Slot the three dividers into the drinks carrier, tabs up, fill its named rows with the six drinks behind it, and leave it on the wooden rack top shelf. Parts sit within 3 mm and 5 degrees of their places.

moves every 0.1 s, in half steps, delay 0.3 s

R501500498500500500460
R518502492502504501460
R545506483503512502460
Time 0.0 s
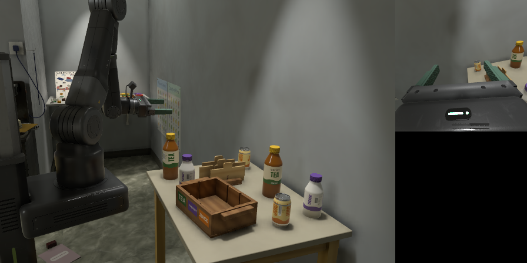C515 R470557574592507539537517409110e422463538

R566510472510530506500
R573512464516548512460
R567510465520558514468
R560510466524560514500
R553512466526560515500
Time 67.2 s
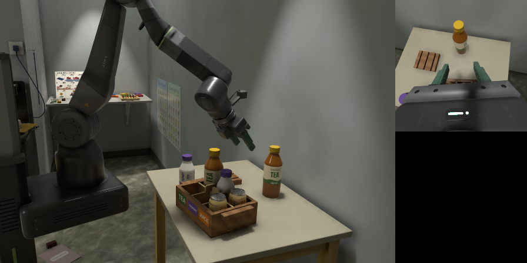C515 R543574498551576539560500420060e452458486

R556506543
R535516528
R515512514
R502502504
hold
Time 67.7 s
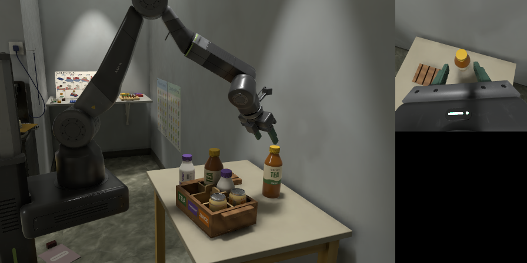C515 R563574513548577543567500426060e466465492

hold
R508514507
R516528516
R519534518
R518532517
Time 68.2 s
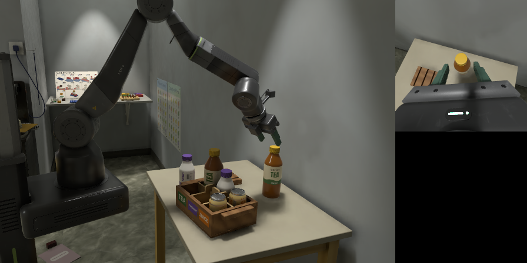C515 R565576515548576543567500425060e468467493

R516528516
R513524517
R508512510
R501502503
hold
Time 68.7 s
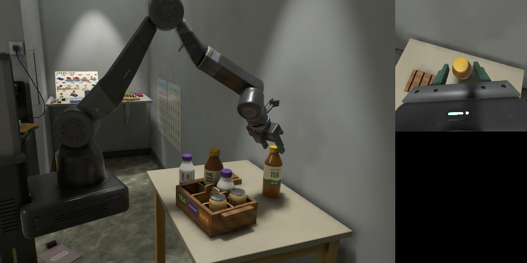C515 R571585519548576543567500426060e476473496

R496498500498500499460
R497498501498500499460
R497498501500500500460
hold
R497498501500500500460
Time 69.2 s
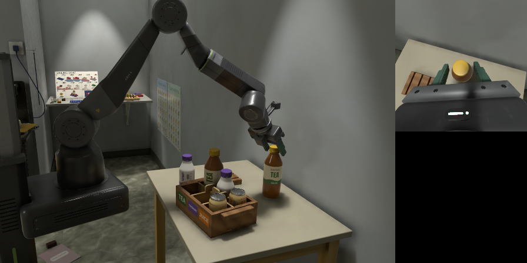C515 R572587520548576543567500425060e477474497

R497498501500500500490
R497494501500500500490
R497472501500500500490
R497442501
R498410499
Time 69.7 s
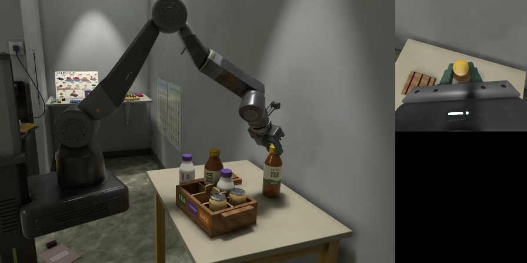C515 R572587520548576543567500425035e477474497

R496394500
R497388501501502498500
R496390500501504498500
R486394496
R471398490501504498500
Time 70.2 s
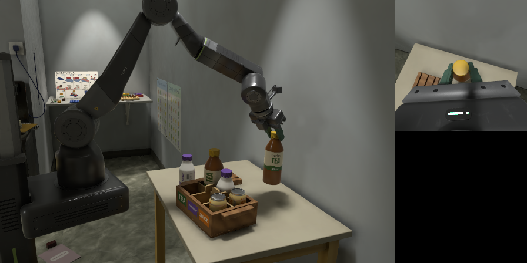C515 R572570520548577542567500425035e469468496

R448412481501504498500
R427430473501504498500
R414450468
R405466465501502498500
R402474465500504500500
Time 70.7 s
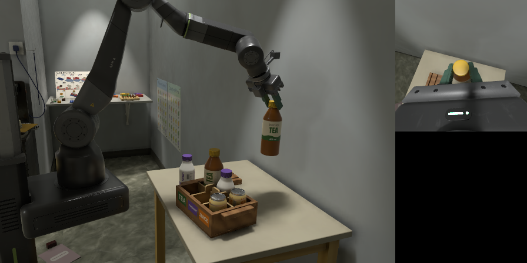C515 R566543518549577541564500423035e452458493

R400476464
R401476462500502500500
R401476462501504498500
R401476462
R403478463500502500500
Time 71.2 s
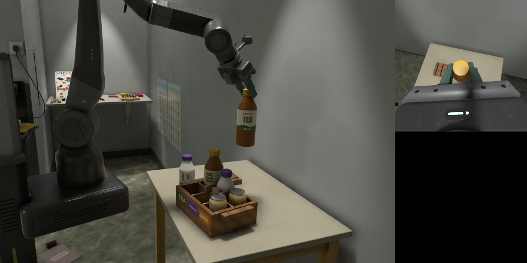C515 R541534508551577540562500421035e426450488

R403486463500504500500
R405500465498504499500
R419532468500504500500
R440564476500504500500
R469590486
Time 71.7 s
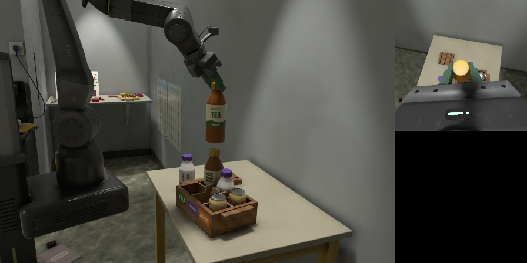C515 R514529498552576538559500419035e397449485

R489598496499502502500
R498600499
R498594499
R498576499
R498554499
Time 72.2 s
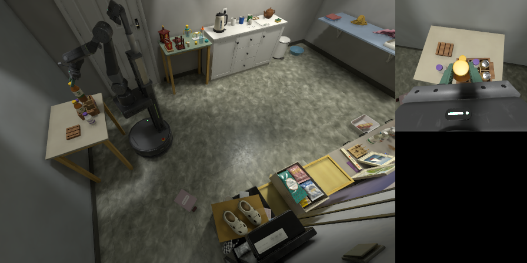C555 R234713516449576460438499579035e341616530

R503526499
R503506499
hold
hold
hold
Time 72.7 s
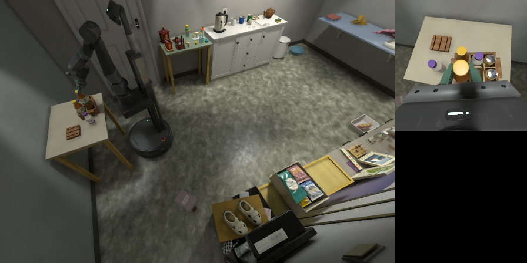C555 R234731516449577461438499579035e324615530

hold
hold
R500498500
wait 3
R503510499499502502500
R502526501
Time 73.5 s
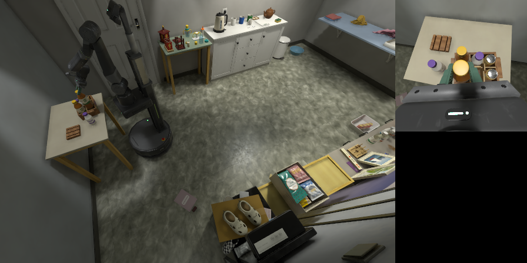C555 R234731516449577461438500579035e324615530

R502544501
R502554501
R502558501
R502556501
R503540499
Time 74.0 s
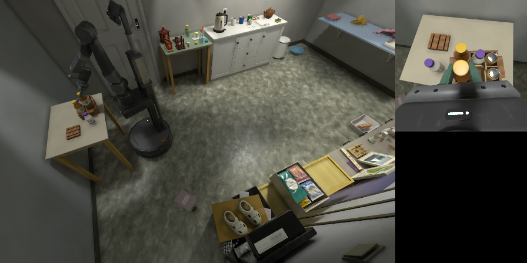C555 R234739516448576461439499579035e317615530

R503522499
R504508501
hold
hold
hold
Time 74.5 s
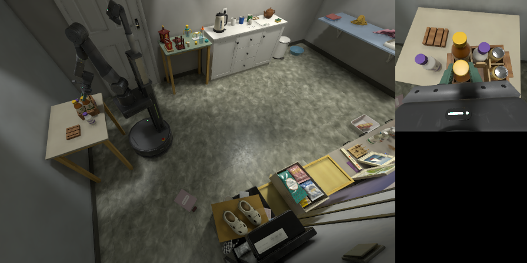C555 R233750516448576461439499579035e299618532

R501500498500500500510
hold
hold
hold
R501494498
R501474498
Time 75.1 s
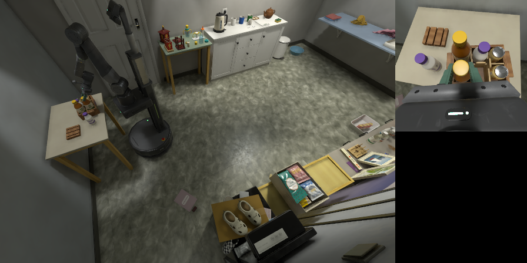C555 R234750516448576461439499579044e299618532

R505454493501498498514
R518446474501486498500
R532450447502476497500
R543478423502470497500
R550510410504466498500
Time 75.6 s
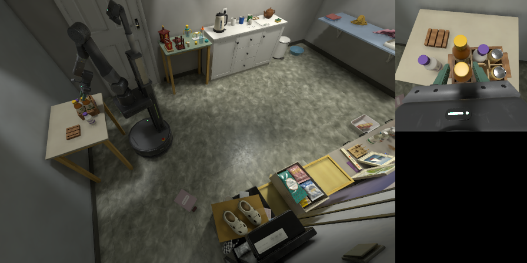C555 R234745516449576460438500579059e306616530

R548538412504464498500
R543552420502466497500
R526558445501478498500
R508554471501490498500
R500534490
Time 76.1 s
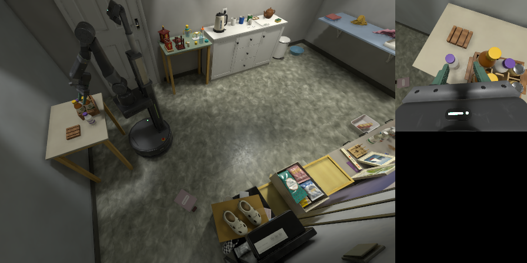C555 R245743496464579451419499558059e314615527

hold
hold
hold
R497514491
R492530480
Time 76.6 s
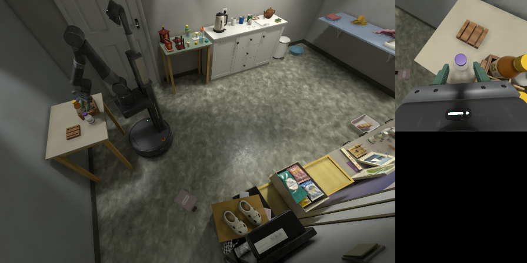C555 R248754488470580448413500550059e299618522

R488536475
R487534477499500502500
R488530479
R490526483
R495516489
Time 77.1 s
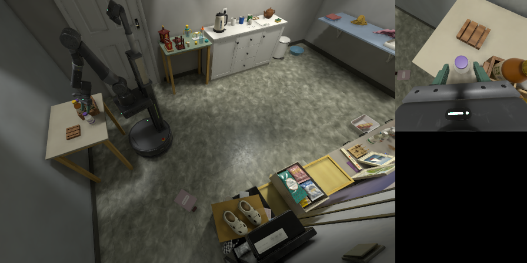C555 R247759485470580448413500550059e291621519

hold
R503498499
R503498499500500500460
R502498501500500500460
R500498500500500500460
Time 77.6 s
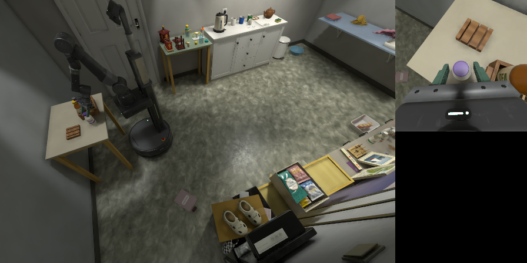C555 R244764481470580448413500550059e281625517

R502498501500500500460
R503500499500500500465
hold
R500494500
R500470500
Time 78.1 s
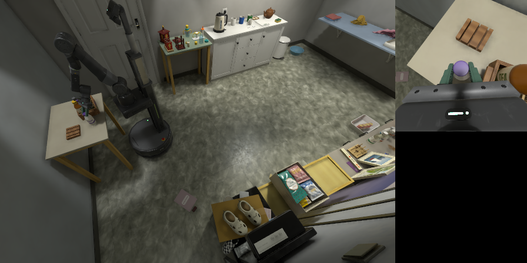C555 R244764481470580448413500550035e281625517

R503444499
R504428501499502502500
R502424501499504502500
R499426502500506500500
R500426500500508500500
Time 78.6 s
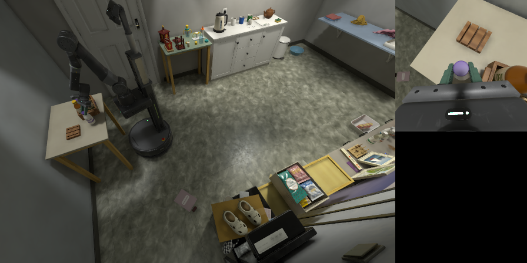C555 R244758481470580447413500550035e290621517

R500426500500510500500
R501422503499510502500
R498410506499512502500
R494400513500516500500
R486402531500518500500
